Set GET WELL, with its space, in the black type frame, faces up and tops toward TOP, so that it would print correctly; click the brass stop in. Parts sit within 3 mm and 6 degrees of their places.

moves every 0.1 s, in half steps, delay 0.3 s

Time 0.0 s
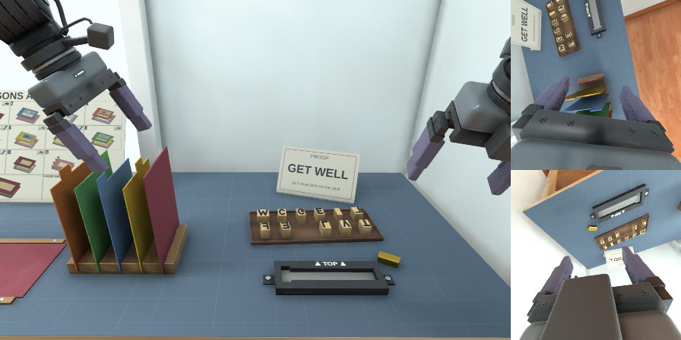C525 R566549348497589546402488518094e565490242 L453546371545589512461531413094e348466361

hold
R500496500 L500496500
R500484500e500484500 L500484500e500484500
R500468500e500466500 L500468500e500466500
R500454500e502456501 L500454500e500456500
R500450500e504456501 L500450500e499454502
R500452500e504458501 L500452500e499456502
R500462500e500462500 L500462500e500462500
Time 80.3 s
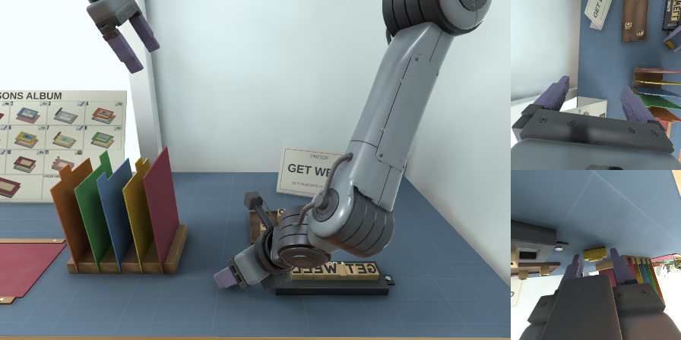C525 R492607371453573549428500431053e556495363 L446521438540589524487531406094e349441399

R498500501480498481493
R498502501484500486500
R500502500491500491500
R500500500496500496500
hold
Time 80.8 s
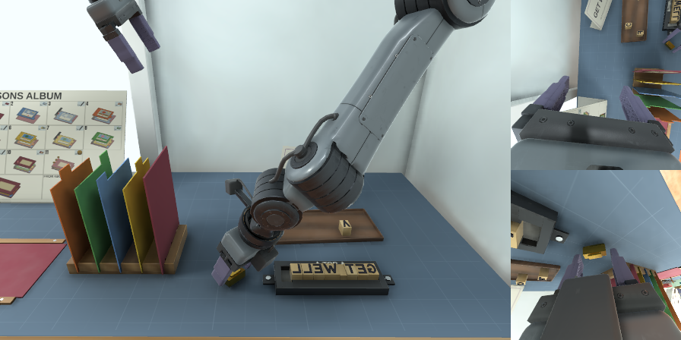C525 R491606372469589532427500431053e563492372 L446521438540589524487531406094e349441399

hold
R500500500500500500460
R500500500500500500460
R500500500500500500490
R500500500500500500490
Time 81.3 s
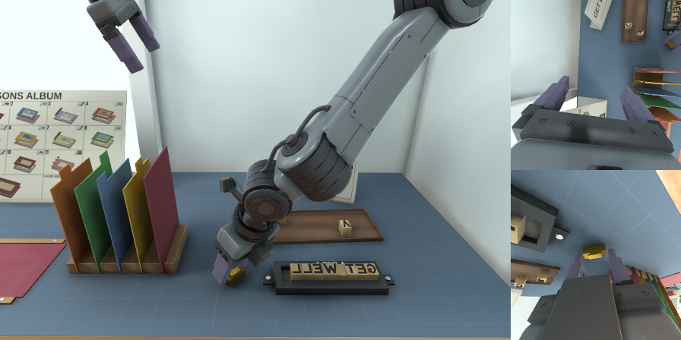C525 R491607372472591529427500431046e564492373 L446521438540589524487531406094e349441399

R500500500500500500490
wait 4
R500482500
R504464500500494500500
R529458499500472500500
R554460496501446502500
R571476494501432502500
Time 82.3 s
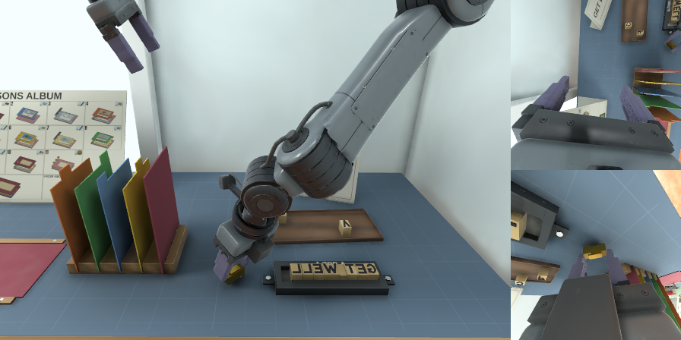C525 R491604371472592529428500431039e564492373 L446521438540589524487531406094e349441399

R574494492500428500500
R564506493500434500500
R553512494498446501500
R535516494498466501500
R519516497500482500500
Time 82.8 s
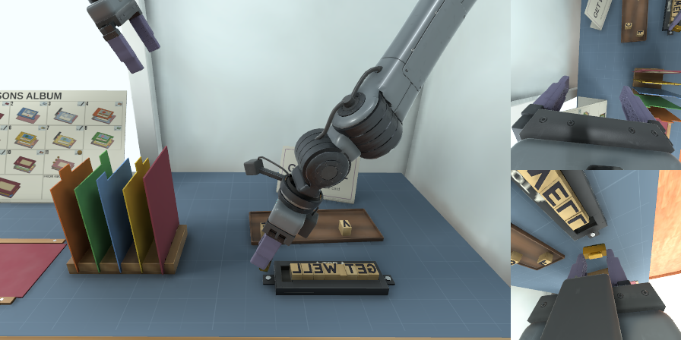C525 R507598371461591511474501403039e580480387 L446521438540589524487531406094e349441399

R506512499
hold
hold
hold
hold
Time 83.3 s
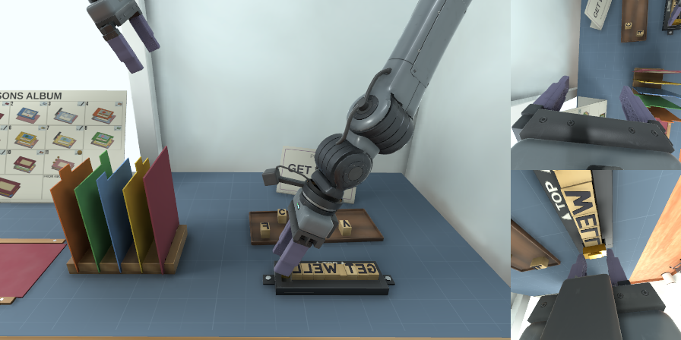C525 R513601370459591502497500400039e582477392 L446521438540589524487531406094e349441399

R502506499
R504514498499500498500
R503516496
R502514499
R500512500
R500512500
R500512500
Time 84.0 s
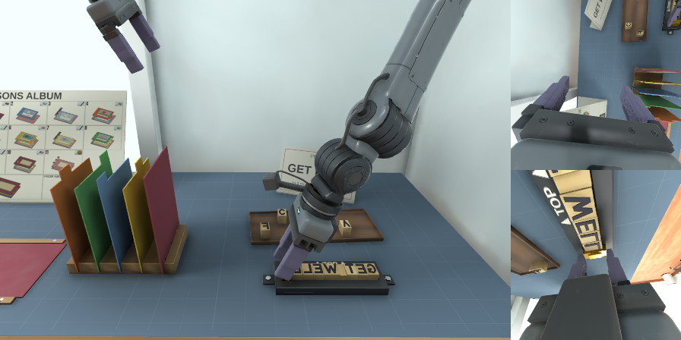C525 R514604369460592501497500400039e580478392 L446521438540589524487531406094e349441399

R500514500
R499514498
hold
hold
R499506498
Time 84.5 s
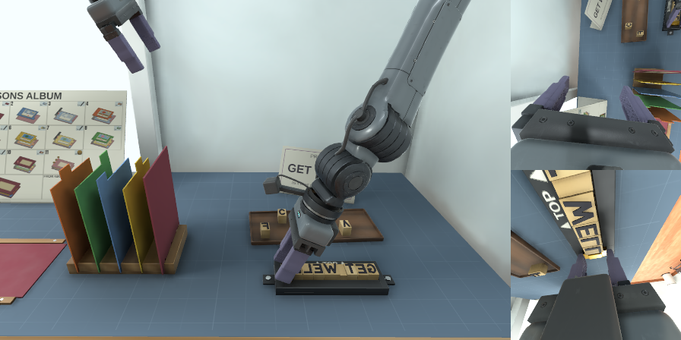C525 R514605370459591501497500400039e579479391 L446521438540589524487531406094e349441399

R499500498
R499498498
R499494498
hold
hold
hold
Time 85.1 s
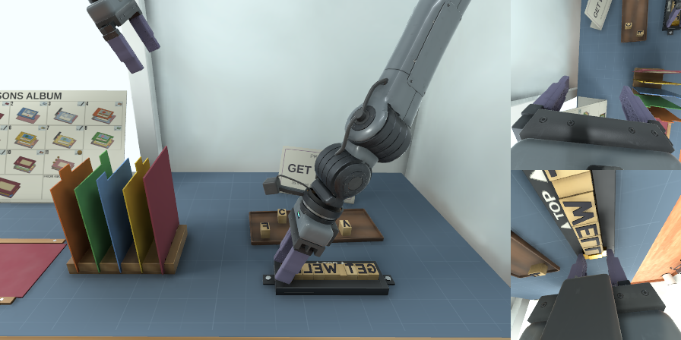C525 R514605370460591501497500400039e579479391 L446521438540589524487531406094e349441399

R499496498
R499500498500500500514
hold
hold
hold
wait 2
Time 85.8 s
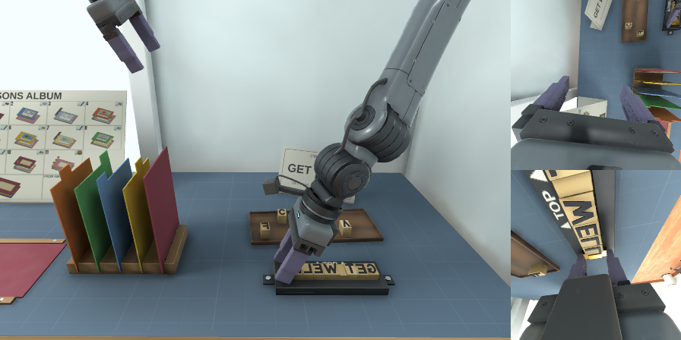C525 R514605369460592501497500400044e579479391 L446521438540589524487531406094e349441399

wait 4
R501500502
hold
hold
hold
R500484500
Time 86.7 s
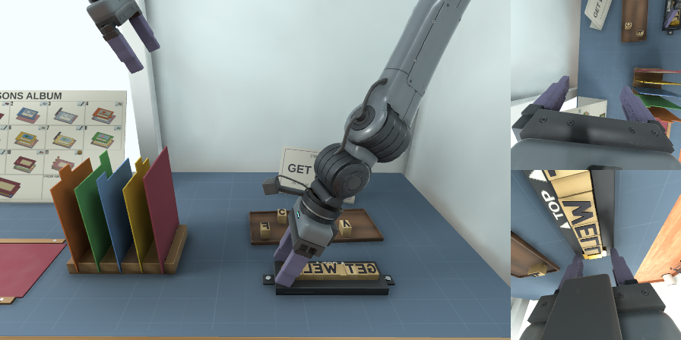C525 R514605370460592501497500400053e579479391 L446521438540589524487531406094e349441399

R503466501
R509444500
R513424498
R520418499
R527420500
R525432501
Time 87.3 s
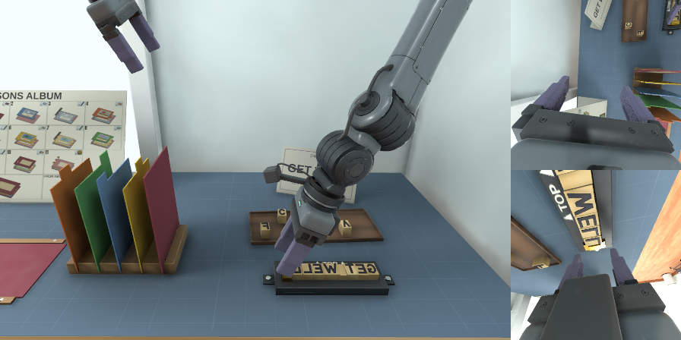C525 R515598370460592501497500400053e584475393 L446521438540589524487531406094e349441399

R521446498
R515464499
R511478499
R504490500
hold
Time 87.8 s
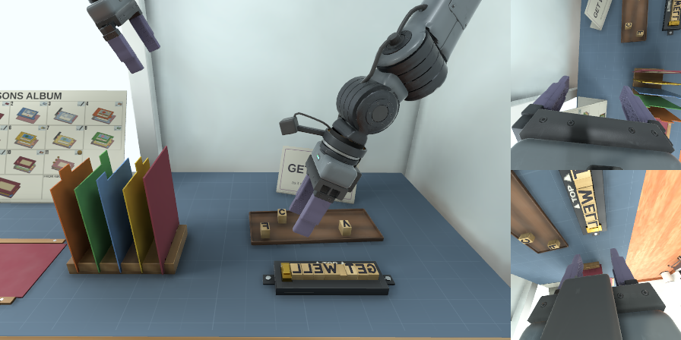C525 R521578370460592501497500400053e595459394 L446521438540589524487531406094e349441399

hold
hold
hold
hold
hold
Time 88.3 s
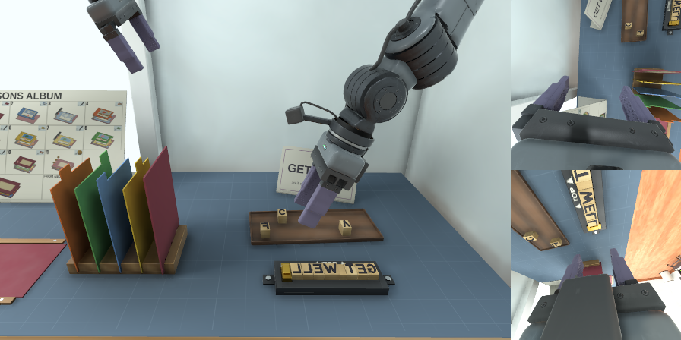C525 R522575369460592501497500400053e597457394 L446521438540589524487531406094e349441399

hold
hold
hold
hold
hold
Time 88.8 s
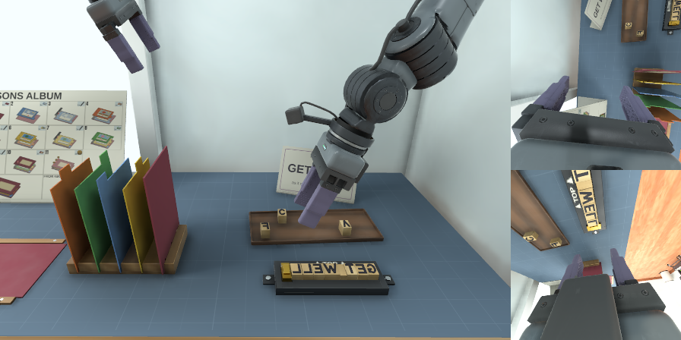C525 R522575369460592501497500400053e597457394 L446521438540589524487531406094e349441399

done
